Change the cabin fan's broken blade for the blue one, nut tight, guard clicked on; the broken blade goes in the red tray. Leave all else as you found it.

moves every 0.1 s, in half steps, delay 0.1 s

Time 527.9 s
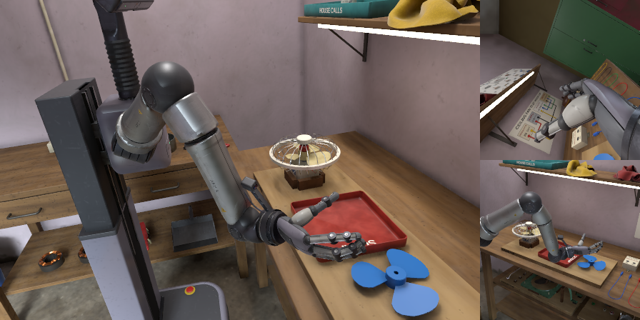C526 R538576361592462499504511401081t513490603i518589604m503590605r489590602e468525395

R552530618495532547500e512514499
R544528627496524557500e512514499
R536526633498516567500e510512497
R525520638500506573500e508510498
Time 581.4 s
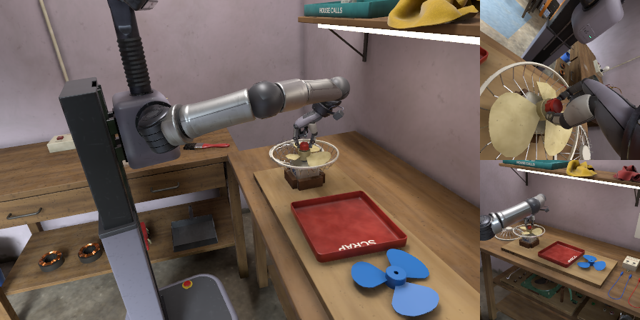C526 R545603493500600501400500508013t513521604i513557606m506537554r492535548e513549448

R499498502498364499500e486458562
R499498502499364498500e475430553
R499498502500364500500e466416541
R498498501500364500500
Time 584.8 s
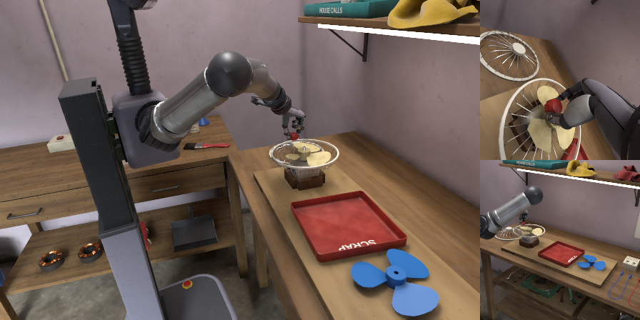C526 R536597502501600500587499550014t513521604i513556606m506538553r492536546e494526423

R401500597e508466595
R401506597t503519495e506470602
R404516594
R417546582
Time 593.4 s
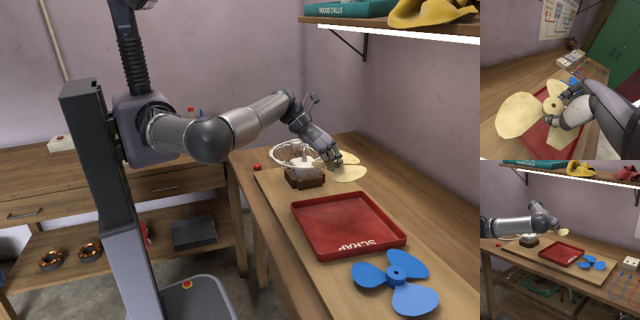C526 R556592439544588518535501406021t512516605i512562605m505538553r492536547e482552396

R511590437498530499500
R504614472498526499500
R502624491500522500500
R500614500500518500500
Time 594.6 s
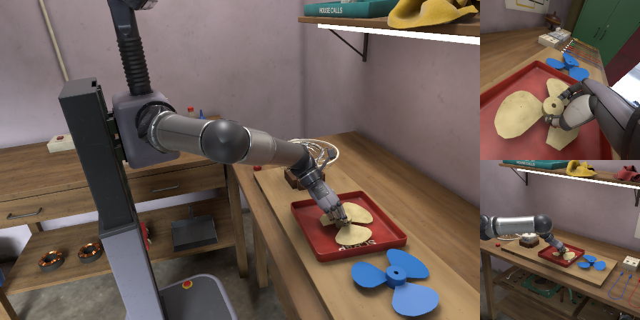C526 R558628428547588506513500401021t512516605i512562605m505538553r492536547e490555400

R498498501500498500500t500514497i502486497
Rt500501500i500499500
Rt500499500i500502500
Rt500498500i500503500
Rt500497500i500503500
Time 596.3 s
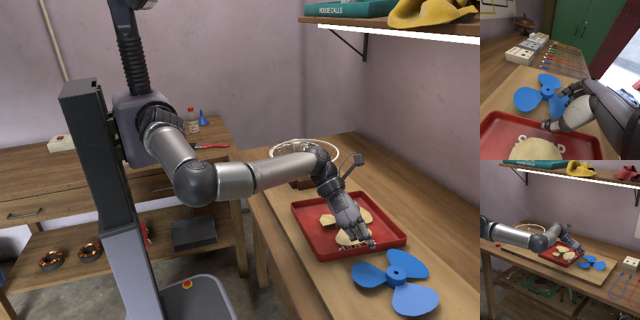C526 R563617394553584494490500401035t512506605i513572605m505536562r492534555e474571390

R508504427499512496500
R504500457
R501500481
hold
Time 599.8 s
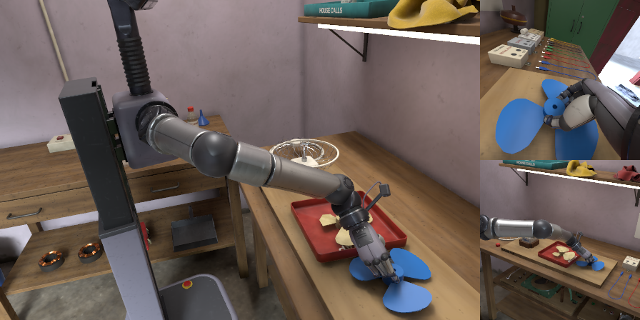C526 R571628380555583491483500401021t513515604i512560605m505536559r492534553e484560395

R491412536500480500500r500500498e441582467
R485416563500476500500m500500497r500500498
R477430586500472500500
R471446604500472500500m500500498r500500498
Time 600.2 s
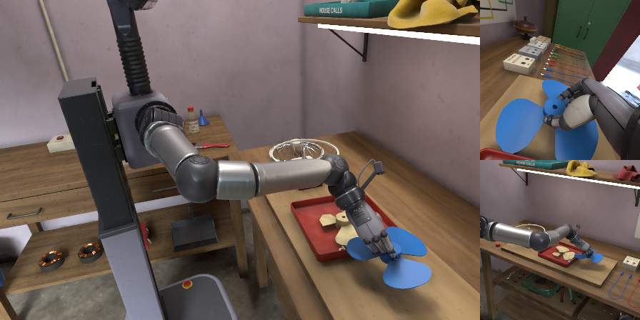C526 R570615386555583497494500400021t513515605i512560605m505536556r492534551e475571390

R470456615499472498500
R471460618499474498500m500501498r500501498
R470462623500474500500
R470464623500474500500
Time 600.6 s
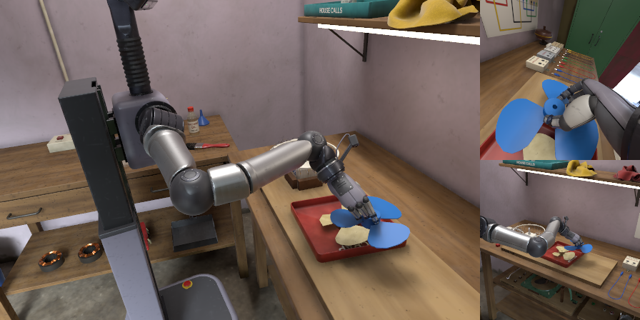C526 R565606404555583505510500401021t513515605i512560605m505537554r492534549e472575389

R470464623500474500500
R470466623500474500500r500501499
R470466623501472502500
R469468625501472502500
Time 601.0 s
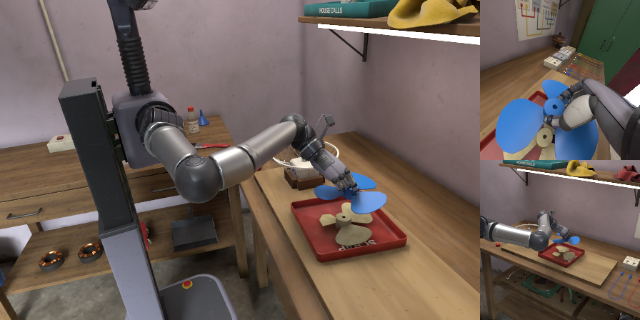C526 R560600426554583514525499403021t513515605i512560605m505538553r492535548e476568391

R469472625501474502500e542420532
R469476625500474500500
R470482627500474500500
R470484627500474500500
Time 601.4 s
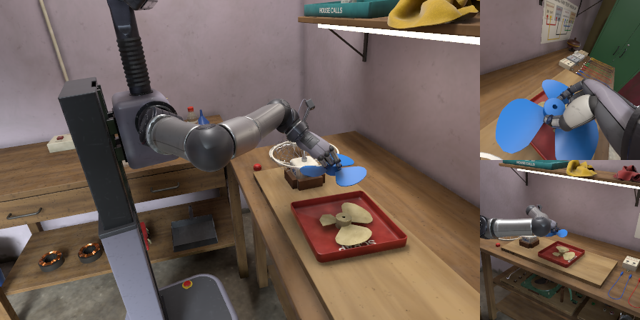C526 R555596447551583522540500408021t513515605i512560605m505537553r492536547e484554396

R470488627500474500500
R470490627502476499500
R470490627502474499500
R470490621501474502500
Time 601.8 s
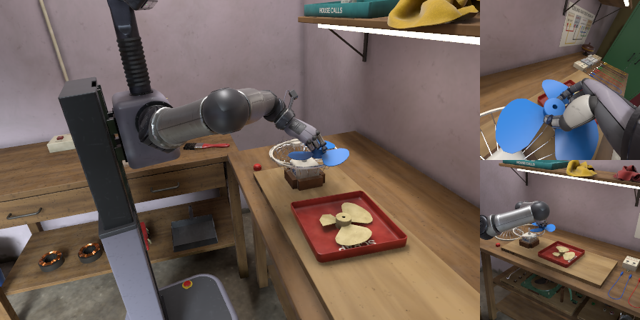C526 R550594469547583529554499416021t513515605i512560605m505538553r492536547e492540408

R473492610501476502500
R478500583500482500500
R485508556
R492508531500494500500
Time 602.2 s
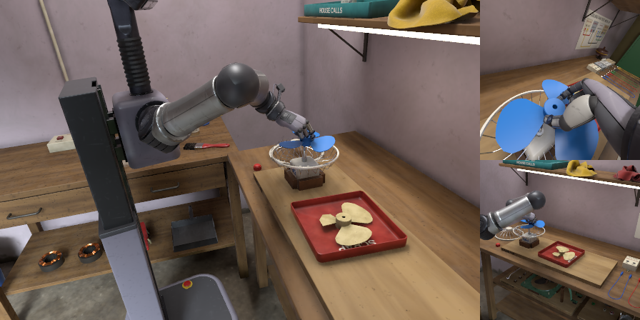C526 R545593488542583535565500424021t513515605i512560605m505537553r492536547e498533422

R496504516
hold
hold
hold
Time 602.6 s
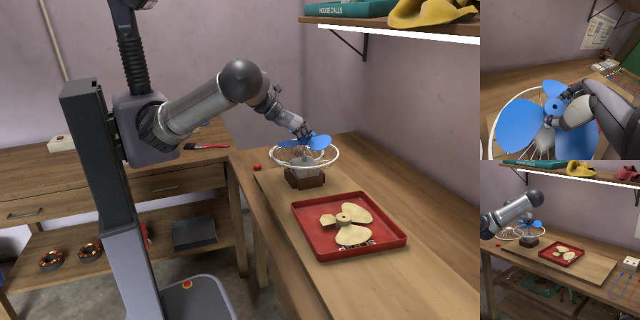C526 R544594492541583537567500425021t513515605i512560605m505537553r492536547e500532425

R500506500
R502512499499500498500t501526493i505474491
R502518499
R500518500
R499524502
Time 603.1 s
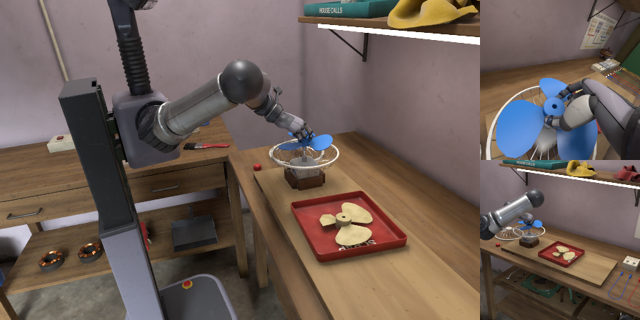C526 R545596492542583536567499425021t510515604i517560606m505537553r492536547e500532426

R499530502t507525493
R498540501
R498552501
R502552499
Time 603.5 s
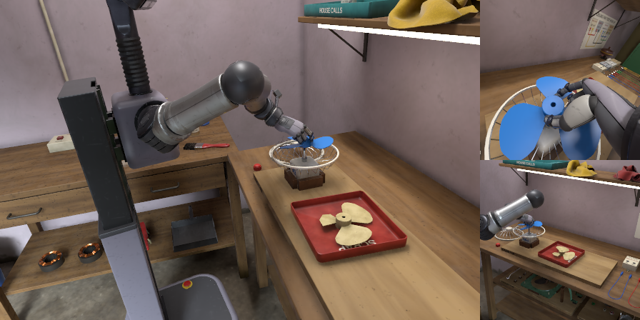C526 R545599492543582537567499426021t513515604i520560606m505538553r492536547e502534426

R502536501
R501526504
R501514504
hold
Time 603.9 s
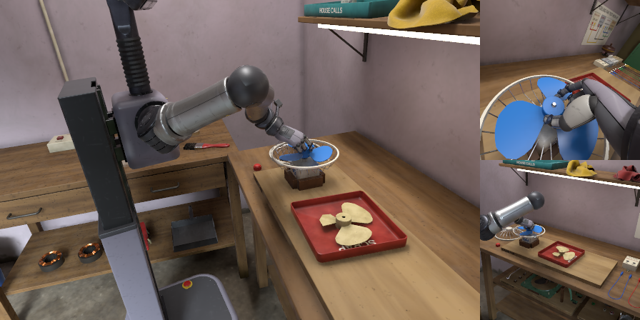C526 R545606492542583537567500425021t513515604i519560606m505538553r492536547e504536428

hold
Rt501520495i498479493
R501500502t500507499i498493499
R501498502t500499500i500501500
R499496502t501498500i502502500
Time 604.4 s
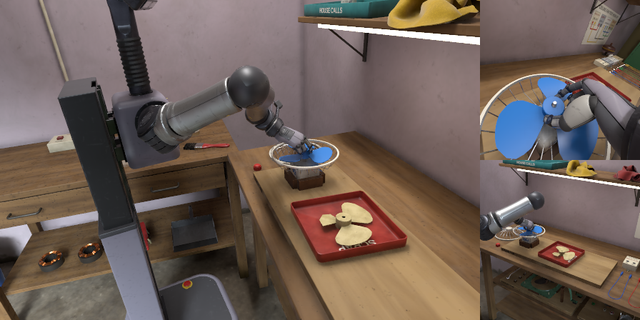C526 R545607492542583537567500425021t513515604i518560606m505538553r492536547e504536428

Rt501497500i502503500
Rt501496500i502504500
Rt500497500
Ri498502500m500499503r500499503
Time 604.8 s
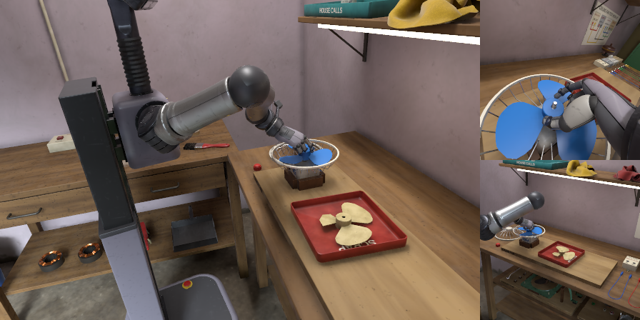C526 R545607492542583537567499425026t514512604i519564606m505538553r492536547e504536429

Rt499500500i495502500m500499506r500499504
Rm500499507r500500505
Rt499497500i495505499r500499505
R498498501500498500500m500500504r500499504
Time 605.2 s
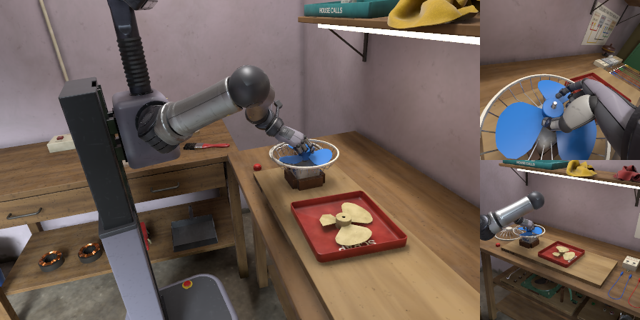C526 R545607492542583537567499425029t513510604i516567606m505536558r492535551e504536429

Rr500499503
Ri499502500
Rr500500501
R499498502
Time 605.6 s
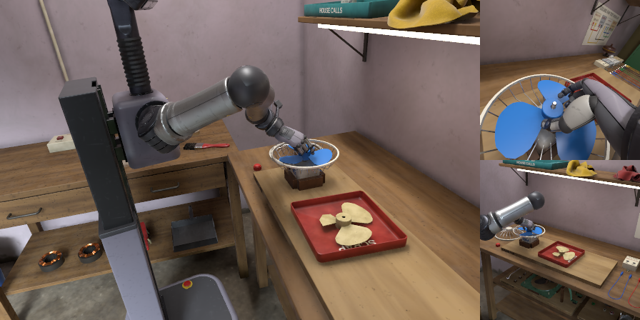C526 R545607492541583537567499426034t512507604i513571605m505536562r492534555e503536428

R499484502
R499464502
R492448509498498501500
R481444520494490502500
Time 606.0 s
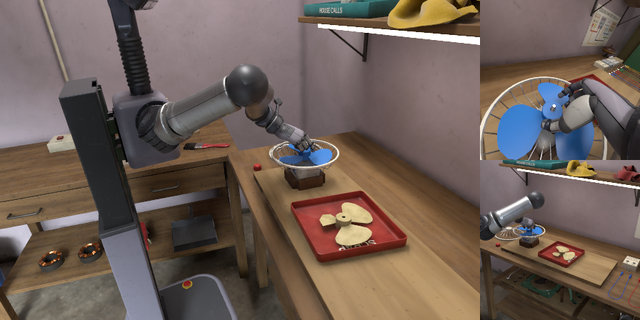C526 R545603492541583537567499426034t512507604i513572605m505536562r492534555e503535427

R465454537490480501500
R450470552486470502500
R440486561482462503500
R438492568480458504500
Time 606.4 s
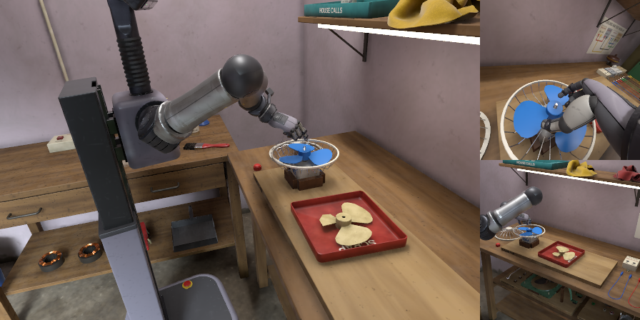C526 R538596498536586537576496435034t512507604i513572605m505536562r492534555e501530429

R436494568480458504500
R435494571480458504500e502480549
R434494569480458504500
R434494569480458504500
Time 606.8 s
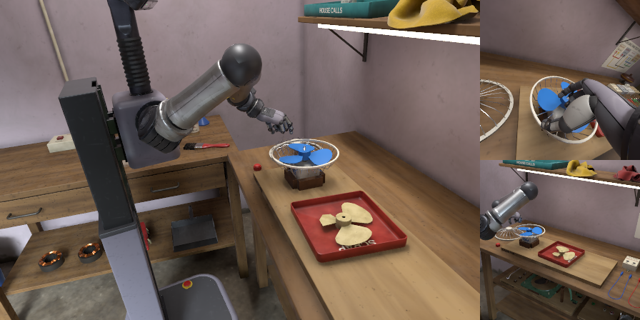C526 R527596510525591534590491457034t512507604i513572605m505536562r492534555e501526437

R434496569480456504500
R436496568480456504500
R443500562480458504500
R449506556480458504500
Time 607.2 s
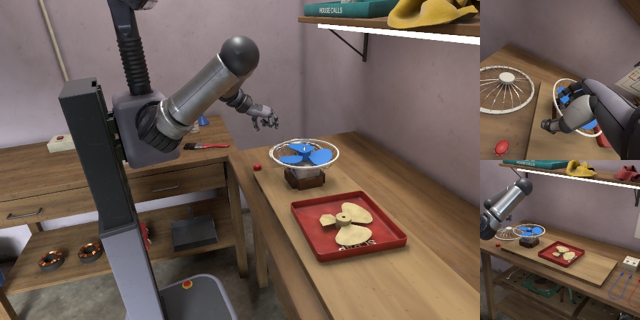C526 R516595521515595528598489483034t512507604i513572605m505536562r492534555e500522446

R457518547480458504500
R460532543480458504500
R467548536480458504500
R477564527480458504500
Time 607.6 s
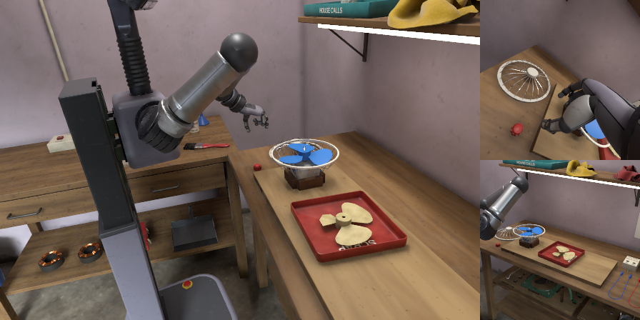C526 R508599529508598519599490509034t512507604i513572605m505536562r492534555e500521454

R487578518480458504500e525538528
R493588510480458504500
R497588505480458504500
R499582504482462503500
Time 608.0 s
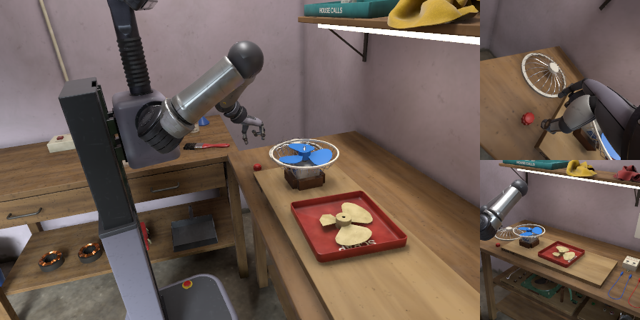C526 R506613532502600508594495534034t512507604i513572605m505536562r492534555e503527460

R499574502486470502500
R499564502
R498548501
R500528500
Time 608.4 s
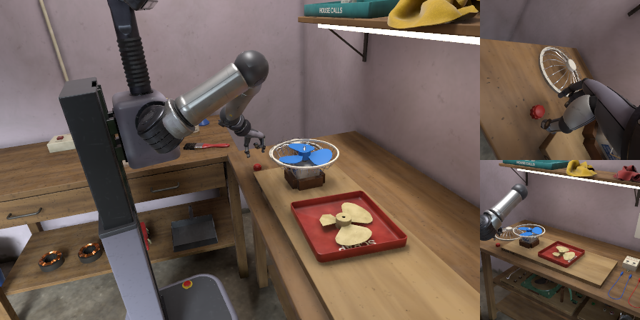C526 R506625532500600500587500549034t512507604i513572605m505536562r492534555e506533464

hold
hold
hold
R498516501t500504500i500496500
R501532502t500507500i500494500
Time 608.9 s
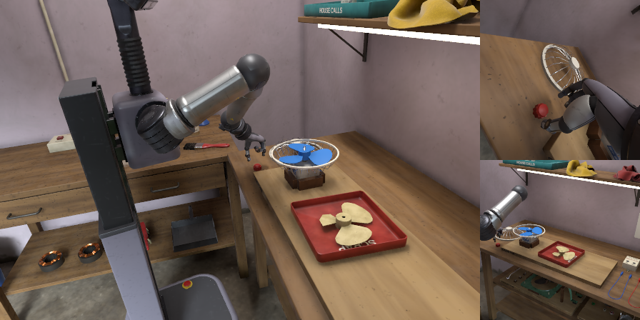C526 R506628532500600500587500549034t512507604i513572605m505536562r492534555e507536466

R501544502t500503500i500497500
R501546502t501508500i501493500
R498540501t500499500i500501500e511534509
R498532501
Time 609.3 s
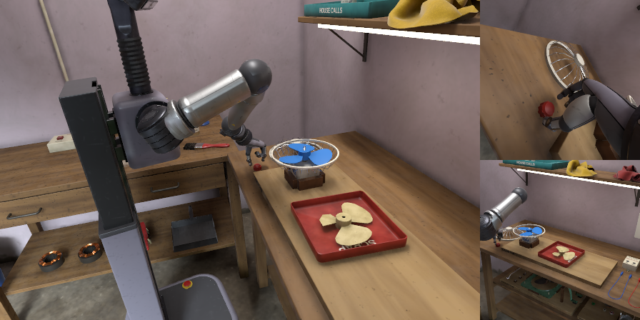C526 R506634532500600500587500549027t513512604i513567605m505536562r492534555e508540468

hold
R500510500
hold
hold
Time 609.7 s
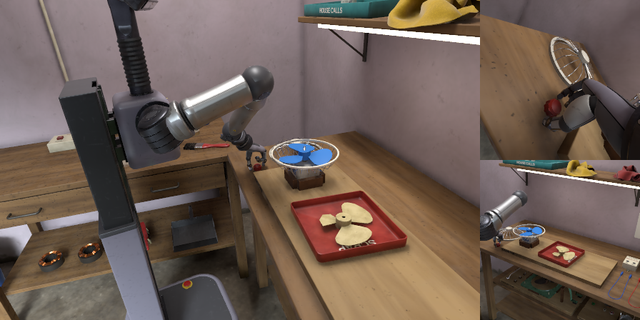C526 R506638532500600500587500549028t512511604i513568605m505536562r492534555e510544469

hold
hold
Rt500505500i500495500
hold
Rt500505500i500495500
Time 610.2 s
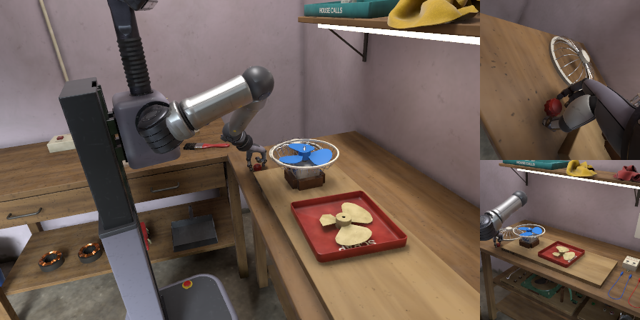C526 R506639532500600500587500549026t512513604i513566605m505536562r492534555e510544469

Rt500504500i500495500
Rt500504500i500495500
Rt500504500i500495500
Rt500504500i500495500
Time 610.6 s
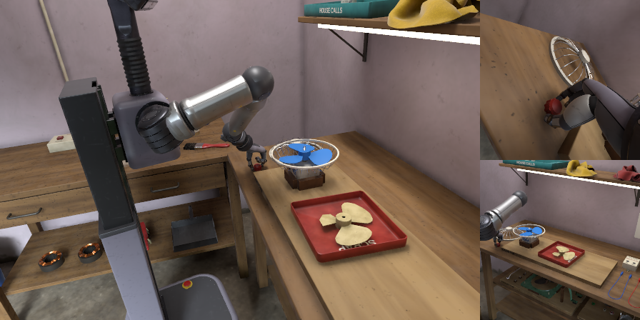C526 R506639532500600500587500549018t513518604i513560605m505536562r492534555e510544469

Rt500504500i500495500
Rt500501500i500498500
Rt501506498i501493498m500500499r500500499
Rt501512497i502487496m500500497r500500497
Rt501516496i502485495
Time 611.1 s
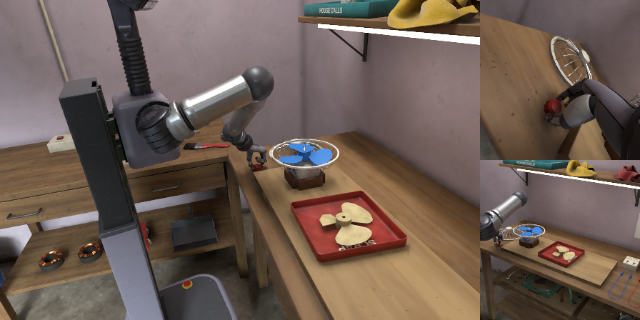C526 R506639532500600500587500549015t513519604i513557605m505536562r492534555e510544469

R498488501m500500497
R498468501t501516496i502486496m500500497r500500498
R498440501r500500498
R498414501m500500497r500500498
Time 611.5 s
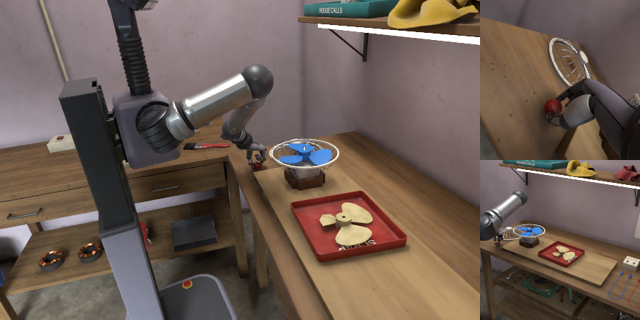C526 R506636532500600500587500549014t513520604i513556605m505536558r492534552e509543469

R496394501e476428459
R498380501m500500497r500500498e469426451
R499376498
R504374493
